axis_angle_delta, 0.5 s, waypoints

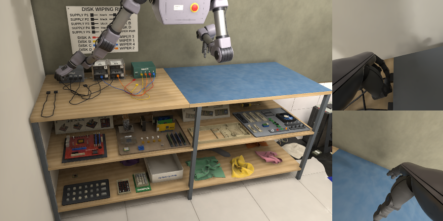R 318 -321 187, 0 0 -100, 94 -34 0, 96, tips 15 -12 123, 26 105 124, 5 106 125, -16 106 122, -40 102 103. L 356 719 28, 20 19 -96, 35 -93 -11, 0, tips 15 -39 108, 21 -51 110, 5 -45 63, -12 -43 56, -28 -40 51. Base. Camera -1469 485 736, 85 -25 -47, -26 -96 3

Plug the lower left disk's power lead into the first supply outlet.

right position: 0.3 0.0 0.1; rotation: 0.03 -1.00 0.01 0.1
left position: -0.5 0.1 0.0; rotation: -0.04 -0.87 -0.49 0.7; gripper: 0.0; thumb: 0.1 -0.7 -0.4; index: -0.1 0.8 -0.5; middle: 0.0 0.0 0.0; ring: 0.0 0.0 0.0; little: 0.0 0.0 0.0
base: 0.0 0.0 0.0
